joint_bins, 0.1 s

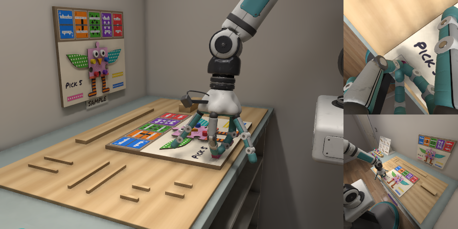R joints -20 6 139 18 31 96, 380 160 45, 1 17 -99, -1 -99 -17, 0, tips 0 -7 144, 98 -32 141, 6 5 144, -7 6 143, -95 -31 142. Torso joints 642. Base. Camera 174 867 336, 40 -88 -27, -91 -42 0

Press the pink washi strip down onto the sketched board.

127 128 128 125 128 132 0 128 128 128 128 128 128 128 128 128 128 128 128 129 128 129 128 128 128 128
